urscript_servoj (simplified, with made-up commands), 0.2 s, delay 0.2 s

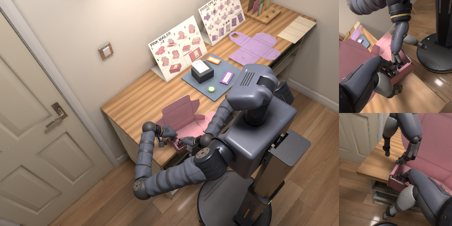R joints 45 7 -101 108 3 -89 120, 334 128 844, 2 36 -93, 99 -12 -2, 96, tips 15 -13 123, 21 104 125, 4 107 125, -12 107 122, -28 102 103. L joints 44 48 -59 105 88 -75 -62, 418 160 901, 4 9 -100, 28 96 10, 28, tips 15 -23 124, 21 -65 123, 4 -66 123, -13 -71 121, -27 -73 109. Torso joints 768. Base. Camera -182 535 2184, 48 -33 -82, -68 -73 -11
right: servoj([0.7883, 0.1154, -1.7679, 1.8911, 0.0463, -1.5463, 2.1017])
right: rq_move(0)
right: set_thumb([0.015, -0.013, 0.123])
right: set_index([0.021, 0.104, 0.125])
right: set_middle([0.004, 0.107, 0.125])
right: set_ring([-0.012, 0.107, 0.122])
right: set_little([-0.028, 0.102, 0.103])
left: servoj([0.7651, 0.8395, -1.0352, 1.8271, 1.5325, -1.3010, -1.0763])
left: rq_move(182)
left: set_thumb([0.015, -0.023, 0.124])
left: set_index([0.021, -0.065, 0.123])
left: set_middle([0.004, -0.066, 0.123])
left: set_ring([-0.013, -0.071, 0.121])
left: set_little([-0.027, -0.073, 0.109])
set_torso([0.768])
set_base([0.000, 0.000, 0.0000])

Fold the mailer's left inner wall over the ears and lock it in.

right: servoj([0.7829, 0.1325, -1.7517, 1.8695, 0.0906, -1.4946, 2.0974])
right: set_index([0.021, 0.106, 0.124])
right: set_middle([0.004, 0.108, 0.124])
right: set_ring([-0.019, 0.101, 0.124])
right: set_little([-0.028, 0.104, 0.102])
left: servoj([0.7505, 0.8249, -1.0517, 1.7826, 1.5120, -1.2926, -1.1007])
left: rq_move(158)
left: set_thumb([0.015, -0.022, 0.124])
left: set_index([0.021, -0.076, 0.126])
left: set_middle([0.004, -0.073, 0.127])
set_torso([0.766])
set_base([0.000, 0.000, -0.0002])
